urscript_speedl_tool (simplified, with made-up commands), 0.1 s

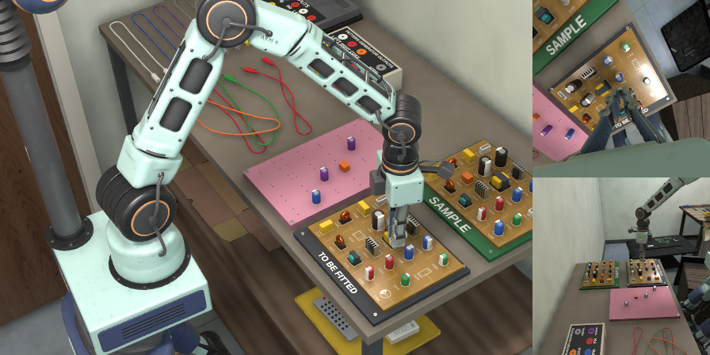R 154 1241 1150, -1 100 0, 20 0 -98, 9. Camera 1312, -5 68 73, 100 7 0

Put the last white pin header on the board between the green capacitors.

speedl(in_tool([0.092, 0.150, 0.004, -0.02, -0.03, -0.92]), a=5)
rq_move(243)
